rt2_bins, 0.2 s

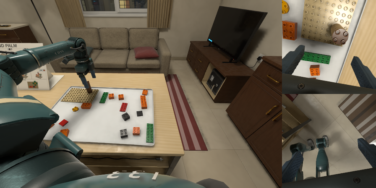R 391 -279 274, 0 0 -100, 0 -100 0, 110. L 427 589 111, 1 -1 -100, 89 45 0, 94. Base. Head 31 41. Camera 101 43 495, 65 39 -66, 51 -86 0

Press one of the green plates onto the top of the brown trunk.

0 128 128 128 128 128 128 0 132 93 105 129 128 133 10 128 128 128 128 128
